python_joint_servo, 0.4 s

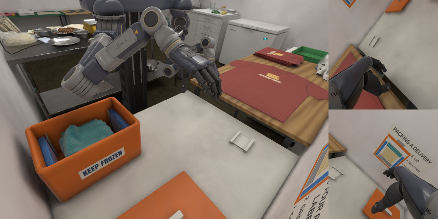R joints 46 73 -56 108 48 -82 33, 556 -172 334, 29 5 -95, 94 19 30, 96, tips 15 -12 123, 21 105 124, 4 106 125, -13 106 122, -27 101 104. L joints 45 -3 -25 133 21 -106 -34, 332 222 111, -9 3 -100, -92 39 10, 35, tips 15 -21 125, 24 -72 125, 6 -72 125, -10 -41 66, -21 -39 59. Torso joints 597. Base. Camera 799 -544 597, -57 54 -62, 66 75 5
right.servo_j([0.806, 1.271, -0.984, 1.892, 0.834, -1.439, 0.583])
right.gripper.move(0.096)
right.move_thumb(0.015, -0.012, 0.123)
right.move_index(0.021, 0.105, 0.124)
right.move_middle(0.004, 0.106, 0.125)
right.move_ring(-0.013, 0.106, 0.122)
right.move_little(-0.027, 0.101, 0.104)
left.servo_j([0.791, -0.048, -0.428, 2.327, 0.371, -1.853, -0.587])
left.gripper.move(0.035)
left.move_thumb(0.015, -0.021, 0.125)
left.move_index(0.024, -0.072, 0.125)
left.move_middle(0.006, -0.072, 0.125)
left.move_ring(-0.010, -0.041, 0.066)
left.move_little(-0.021, -0.039, 0.059)
torso.move(0.597)
base.move(0.000, 0.000, 0.000)

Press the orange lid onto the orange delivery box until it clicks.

right.servo_j([0.806, 1.270, -0.984, 1.888, 0.834, -1.436, 0.581])
right.move_ring(-0.013, 0.107, 0.121)
right.move_little(-0.028, 0.104, 0.102)
left.servo_j([0.789, -0.045, -0.430, 2.324, 0.369, -1.852, -0.584])
left.move_little(-0.021, -0.039, 0.060)
base.move(0.000, 0.000, -0.001)
